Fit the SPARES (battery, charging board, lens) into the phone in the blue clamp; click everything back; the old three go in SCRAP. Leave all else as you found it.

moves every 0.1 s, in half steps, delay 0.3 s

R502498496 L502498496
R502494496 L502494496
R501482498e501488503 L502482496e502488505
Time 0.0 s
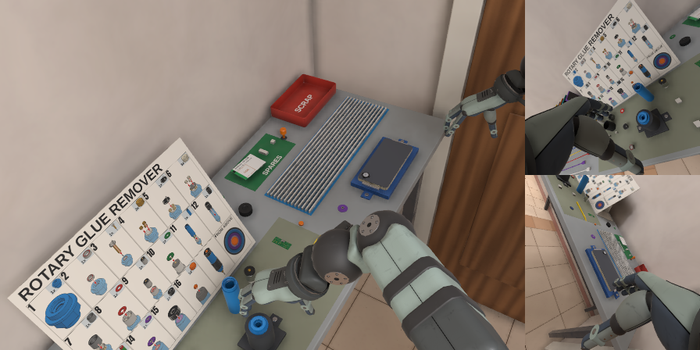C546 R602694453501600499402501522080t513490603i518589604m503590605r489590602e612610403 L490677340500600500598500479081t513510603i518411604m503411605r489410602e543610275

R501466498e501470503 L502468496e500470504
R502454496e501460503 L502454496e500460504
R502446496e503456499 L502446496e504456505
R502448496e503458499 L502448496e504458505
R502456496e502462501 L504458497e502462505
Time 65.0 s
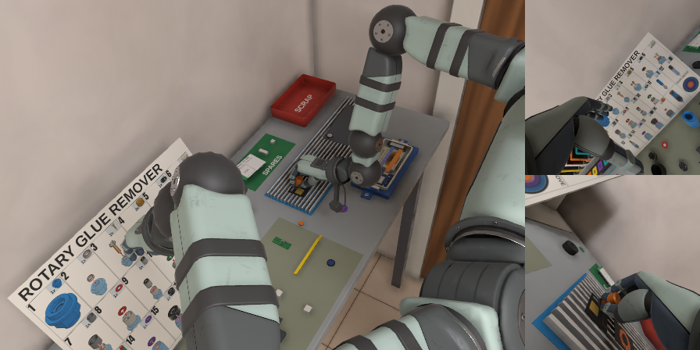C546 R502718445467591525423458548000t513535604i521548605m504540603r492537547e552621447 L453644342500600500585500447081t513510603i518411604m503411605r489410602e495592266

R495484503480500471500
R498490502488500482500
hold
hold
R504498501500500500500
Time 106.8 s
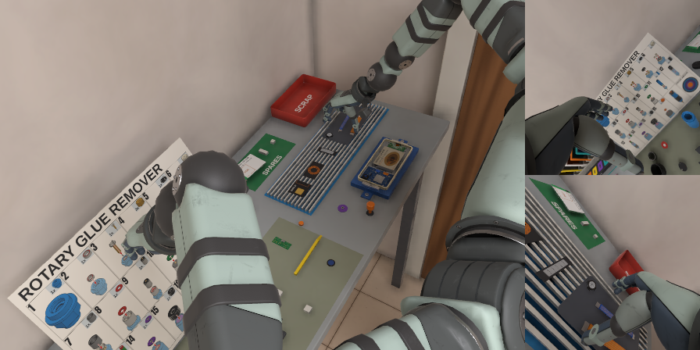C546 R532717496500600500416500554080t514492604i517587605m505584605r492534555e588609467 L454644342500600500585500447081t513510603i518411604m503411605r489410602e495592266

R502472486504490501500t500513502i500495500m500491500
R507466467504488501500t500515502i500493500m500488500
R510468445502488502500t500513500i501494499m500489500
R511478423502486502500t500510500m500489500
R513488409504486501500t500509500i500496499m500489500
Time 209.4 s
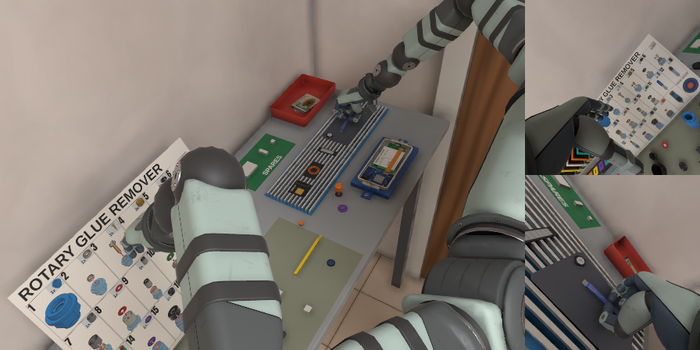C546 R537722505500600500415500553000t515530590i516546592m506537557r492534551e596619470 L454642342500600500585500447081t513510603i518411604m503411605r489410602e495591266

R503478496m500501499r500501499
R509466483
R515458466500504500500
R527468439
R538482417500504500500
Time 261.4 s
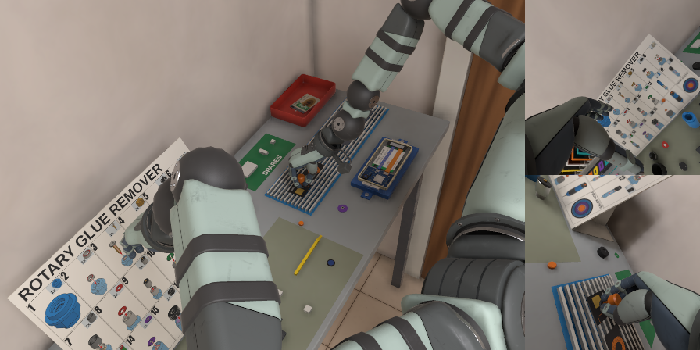C546 R504717443496600498401496512000t513534603i521548606m505540603r492536547e567611458 L454642342500600500585500447081t513510603i518411604m503411605r489410602e495591266

R502506500
R504508501t501511496i498495499
Ri498494499
Rt501513495i498494498m500497499
hold
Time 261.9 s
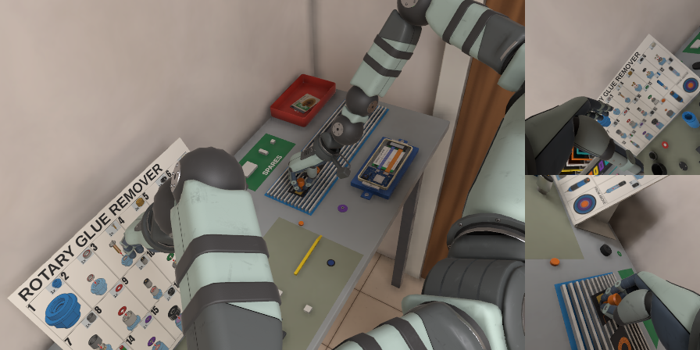C546 R504719443496600499401496512000t513534603i521547606m505540603r492536547e565613458 L454642342500600500585500447081t513510603i518411604m503411605r489410602e495591266

hold
R504502501t501507497i499497499m500498499e504504503
R502498500t500499500i500500501m500501500
R502496500
Rt500499500i500501500m500501500
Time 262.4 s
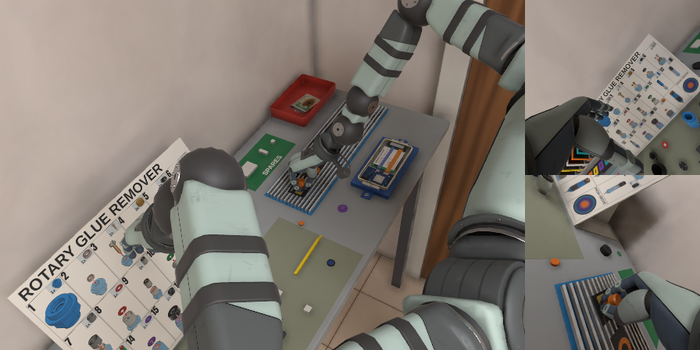C546 R504719443496600499401496512000t513534603i521547606m505540603r492536547e565613458 L454642342500600500585500447081t513510603i518411604m503411605r489410602e495591266

Rt500499500m500502500
Ri499501499m500503500
Rt500495500i499505499m500508501r500500501
R502498500t500490501i499509498m500515502r500499504
Ri499507499
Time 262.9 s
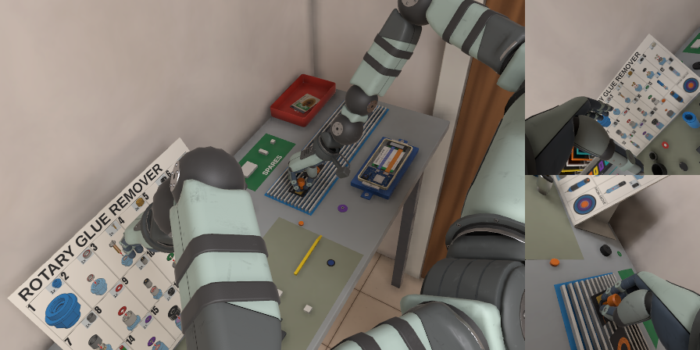C546 R504719443497600499401497512001t512532604i521549607m505541603r492536547e566613458 L454642342500600500585500447081t513510603i518411604m503411605r489410602e495591266

Rt500495500i500503499m500508501r500499504
Rt500499500r500499504
Rt500499500i500501500m501502500r500499504
Rt500495500i500504500m501505500r500499504
R502496500t500494500i500505500m500506500
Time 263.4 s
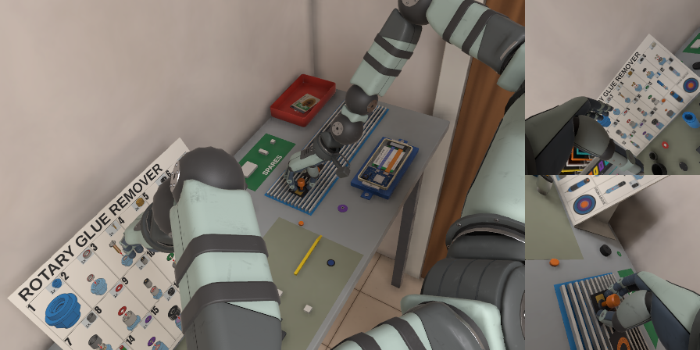C546 R504719443497600499401497512020t512523604i520556605m505556605r492535551e566613458 L454642342500600500585500447081t513510603i518411604m503411605r489410602e495591266

hold
hold
hold
R502500498
hold
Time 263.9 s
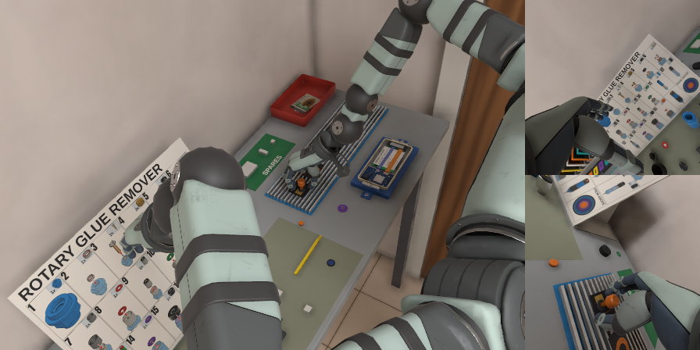C546 R504718443497600499401497512031t512518604i520561605m505562605r492534556e566612458 L454642342500600500585500447081t513510603i518411604m503411605r489410602e495591266

hold
R502498500
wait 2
R504496501
R502488498
R502478498
R502470498
R502466500
R502478500
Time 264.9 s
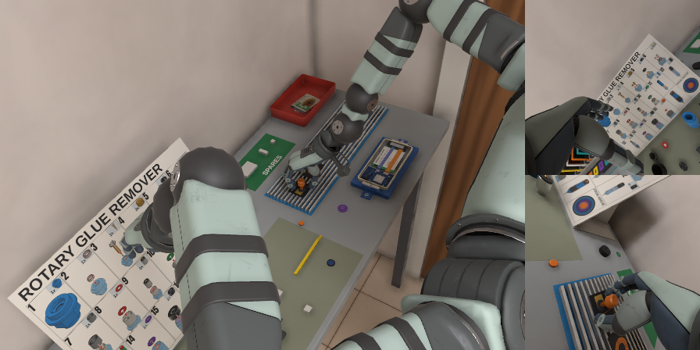C546 R504718443497600499401497512031t512517604i520561605m505562605r492534556e566611458 L454642342500600500585500447081t513510603i518411604m503411605r489410602e495591266

hold
hold
hold
hold
R502490502506500503500t500503500i500498500m500498500
R501484506511500506500t500504500i500496500m500496500
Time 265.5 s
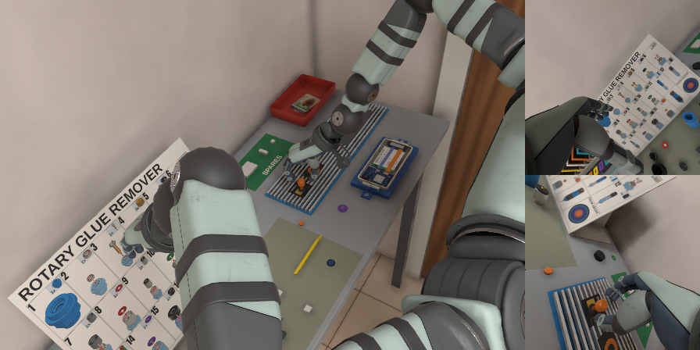C546 R504712443497600499401497512031t512517604i520561605m505562605r492534556e568607458 L454642342500600500585500447081t513510603i518411604m503411605r489410602e495591266

R501482508515500506500
R501484506514500504500i500500501m501500500
R501488504508500503500t501506499i500498500m500498500r500500499
R501494504t500499500i500501500m500501500r500500499
Rt500504499i500497499m500497499
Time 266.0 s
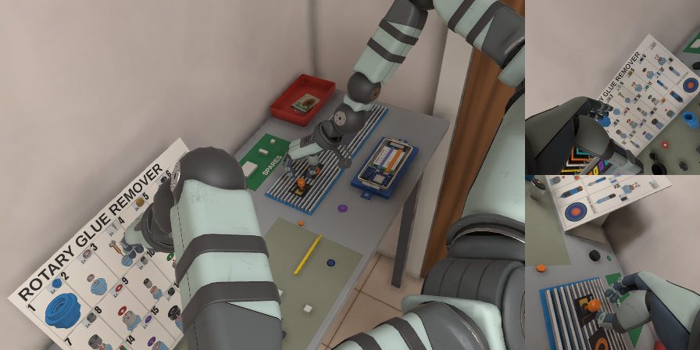C546 R503709444493599507401492512025t512521604i520558605m505558605r492534556e568605458 L454642342500600500585500447081t513510603i518411604m503411605r489410602e495591266

R502498500t500498500i500499500m500500501r500500501
Rt500501500m500499500
Rt501506499i499497500m500498500r500500499
Rt501512497i499494499m500494498r500500497
Rt500497501i500501500m500500501r500499500
Rm500502501r500500501
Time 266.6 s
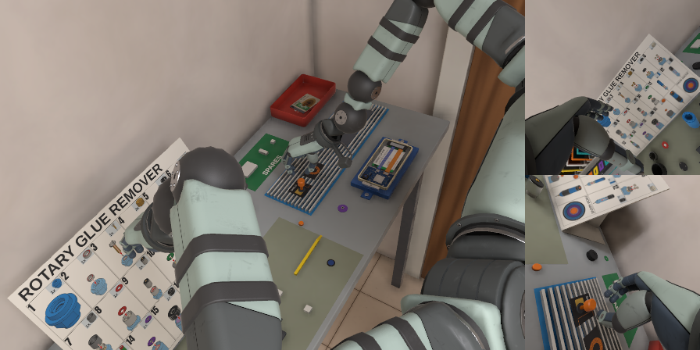C546 R503708445492599509401491511021t513523604i520557605m505558605r492534556e568604457 L454642342500600500585500447081t513510603i518411604m503411605r489410602e495591266

Rm500503501
hold
R503506494t500499500
R503514490
R503516490
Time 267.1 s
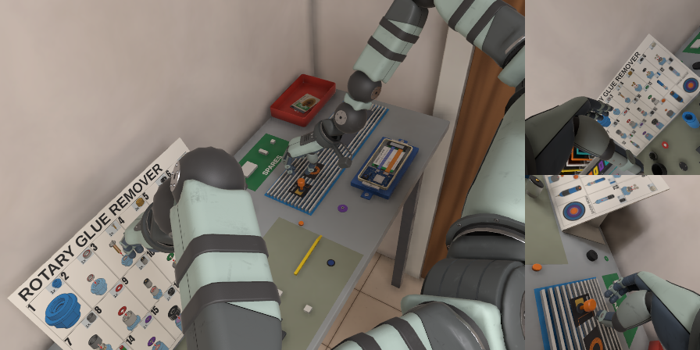C546 R503708445492599509401491511022t513522604i520557605m505557605r492534555e568604457 L454642342500600500585500447081t513510603i518411604m503411605r489410602e495591266

R503516490
R505522493
R504526499
R504528501
R502524500
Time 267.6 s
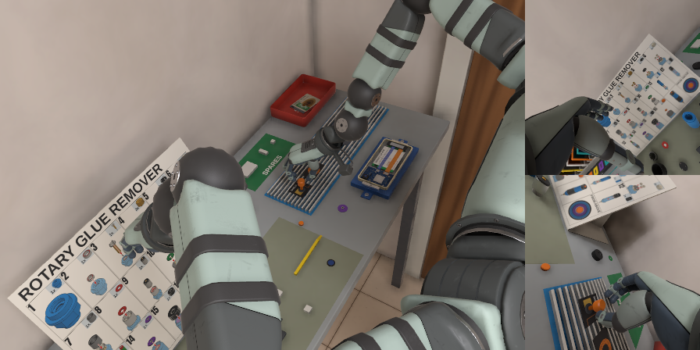C546 R503711443492599509401491511022t513522604i520557605m505557605r492534555e566606457 L454642342500600500585500447081t513510603i518411604m503411605r489410602e495591266

R502518500
R502512500
hold
hold
hold
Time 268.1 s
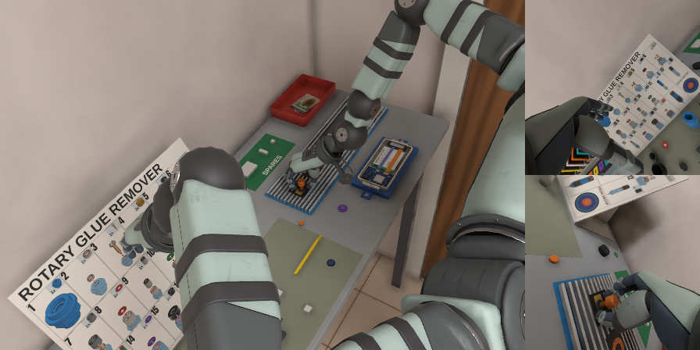C546 R504718443492599509401491511022t513522604i520557605m505557605r492534555e564612457 L454642342500600500585500447081t513510603i518411604m503411605r489410602e495591266

Rt500501500m500499500
Rt500505500i500496500m500495500
hold
Ri500496500m500495500
Rt500504500i500496500m500495500
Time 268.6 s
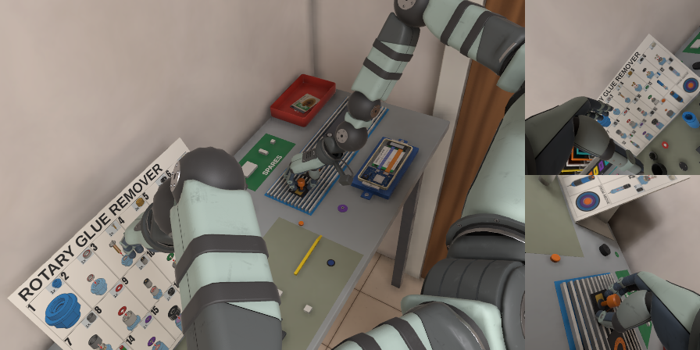C546 R504719443492599509401491511022t513522604i520557605m505557605r492534555e564613457 L454642342500600500585500447081t513510603i518411604m503411605r489410602e495591266

Rt500504500i500496500m500495500
Rt500504500i500496500m500495500
Rt500504500i500495500m500495500
Rt500504500i500495500m500495500
Rt500504500i500495500m500495500
